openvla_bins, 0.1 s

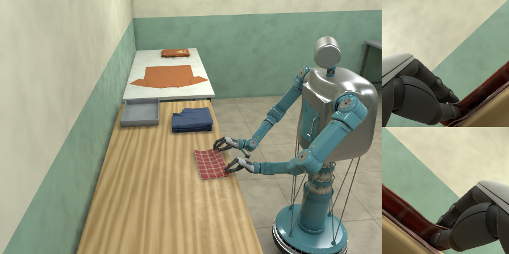R 150 132 1881, -86 48 17, -50 -75 -44, 0, tips 15 38 126, 20 52 126, 4 51 125. L 196 232 1686, -86 48 18, 51 75 43, 0, tips 15 -37 126, 22 -50 126, 4 -48 126. Base. Camera 1018, -2 -89 -46

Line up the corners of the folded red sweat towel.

128 127 128 128 128 128 0 127 120 130 129 136 130 128 133 129 128 127 127 128 128 128 0 127 136 130 128 120 130 128 121 129 128 128 128
